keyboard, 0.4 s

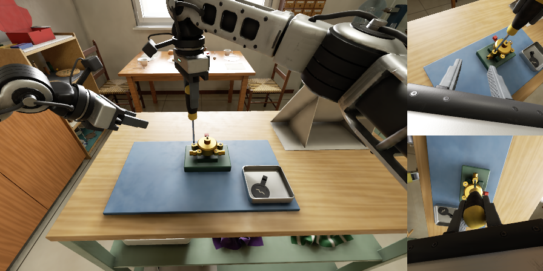R -32 220 408, 0 100 0, -40 0 92, 29. L -177 253 364, 49 67 55, 75 0 -66, 48. Base. Head -6 40. Camera 479, 0 65 76, 100 0 0

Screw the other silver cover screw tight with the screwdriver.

R> e50 x10
